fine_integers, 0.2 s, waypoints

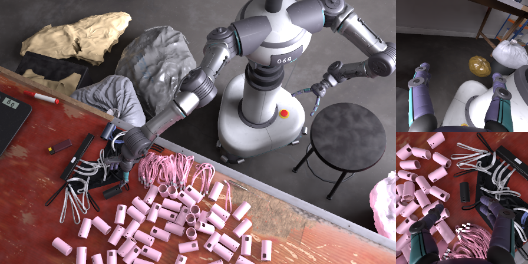R 297 -622 842, 14 -56 -82, -99 -12 -8, 51, tips 0 -32 96, 8 31 97, -8 31 97. L 184 77 616, 29 -88 -37, -91 -37 17, 83, tips 0 50 96, 8 -49 97, -8 -49 97. Camera 751 -454 2070, -38 8 -92, 32 94 -5
29735,-62167,84225,20065,-18208,7160,5119,0,-3180,9607,760,3069,9712,-760,3069,9712,18355,7696,61591,18306,-10864,10837,8320,0,5004,9598,760,-4936,9670,-760,-4936,9670

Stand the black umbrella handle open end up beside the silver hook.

29756,-62173,82589,20065,-18209,7162,5161,0,-3210,9630,760,3097,9712,-760,3097,9712,18370,7692,59965,18305,-10862,10842,8320,0,5004,9598,760,-4936,9670,-760,-4936,9670
